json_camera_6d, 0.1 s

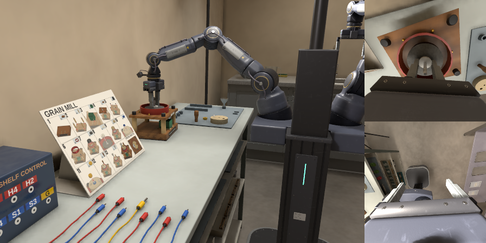R 878 -355 1573, 0 96 26, 94 9 -34, 110. L -140 -88 1523, 0 97 26, 59 -21 78, 33. Base. Camera 474, 0 -96 -27
{"right": {"position": [0.878, -0.355, 1.573], "rotation": [0.348, -0.247, 0.904, 0.937, 0.092, -0.336], "gripper": 0.110}, "left": {"position": [-0.140, -0.088, 1.523], "rotation": [-0.809, -0.150, 0.568, 0.588, -0.213, 0.781], "gripper": 0.033}, "base": [0.000, 0.000, 0.000]}

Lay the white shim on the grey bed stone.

{"right": {"position": [0.878, -0.355, 1.573], "rotation": [0.348, -0.248, 0.904, 0.937, 0.093, -0.336], "gripper": 0.110}, "left": {"position": [-0.140, -0.086, 1.523], "rotation": [-0.809, -0.151, 0.568, 0.588, -0.213, 0.780], "gripper": 0.027}, "base": [0.000, 0.000, 0.000]}
